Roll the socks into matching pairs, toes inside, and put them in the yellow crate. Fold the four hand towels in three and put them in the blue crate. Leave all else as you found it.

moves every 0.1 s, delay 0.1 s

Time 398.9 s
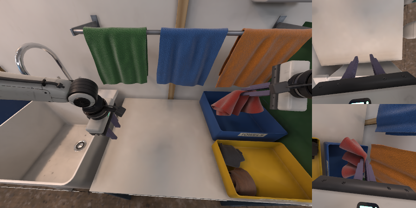C545 R596571339503569573503427569007e639538232 L454612314501599514496514401046e388518278 E500545

R544503505506500500500e499506471 Le500499500
R541504505506500500500
R529511510505500500500
R517520515
R511523519502500499500
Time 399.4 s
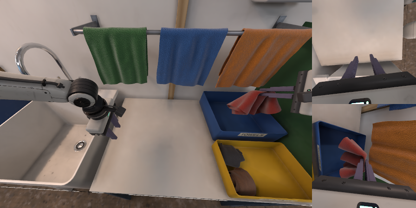C545 R617575343503561579503421561007e639540218 L454612314501599514496514401046e388518278 E500545

R511524518
R511524517502501500500
R510523518502501500500
R507523522502500500500
R503523526
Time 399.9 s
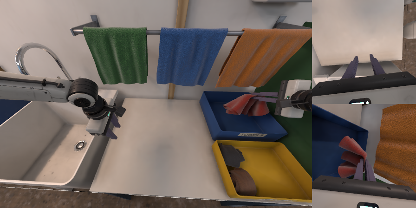C545 R623588353504559581503419559007e639539226 L454612314501599514496514401046e388518278 E500545

R502523528
R501520526
R501512515
hold
R500499500
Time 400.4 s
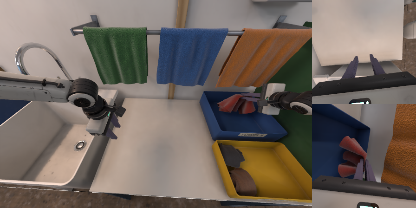C545 R624599365503559581503419559007e638541240 L454612313501599514496514401046e388518278 E500545

hold
hold
hold
hold
hold
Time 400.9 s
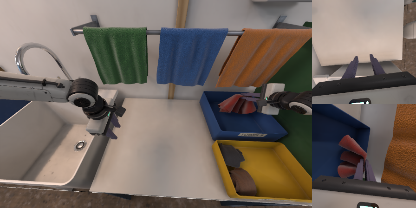C545 R624599366504558581503419558007e638541240 L454612314501599514496514401046e388518278 E500545

hold
hold
hold
hold
hold
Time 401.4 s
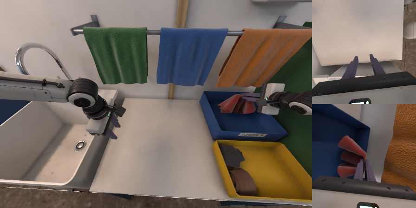C545 R624599366504558581503419558007e638541240 L454612314501599514496514401046e388518278 E500545

hold
hold
hold
hold
hold
